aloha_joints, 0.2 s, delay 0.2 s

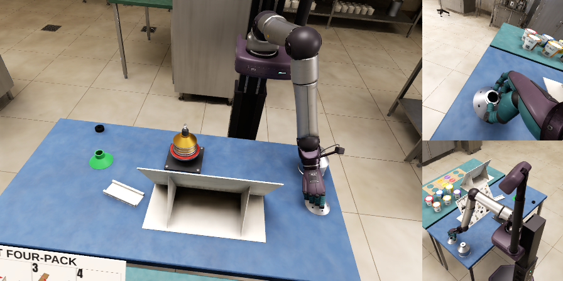R joints -12 76 15 91 14 -30 7, 564 264 27, 2 37 -93, 100 -6 0, 19, tips 17 23 107, 17 70 108, 6 44 74, -10 40 66, -21 39 59. Torso joints 887. Base. Camera 1227 -146 893, -73 -2 -68, -9 99 7
[-0.216, 1.332, 0.269, 1.591, 0.236, -0.519, 0.119, 0.20, 0.017, 0.023, 0.107, 0.017, 0.070, 0.108, 0.006, 0.044, 0.074, -0.010, 0.040, 0.066, -0.021, 0.039, 0.059, 0.887, 0.000, 0.000, 0.000]

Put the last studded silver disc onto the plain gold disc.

[-0.214, 1.333, 0.269, 1.586, 0.235, -0.515, 0.119, 0.17, 0.017, 0.023, 0.106, 0.018, 0.064, 0.106, 0.006, 0.044, 0.072, -0.010, 0.040, 0.064, -0.021, 0.039, 0.057, 0.887, 0.000, 0.000, 0.000]
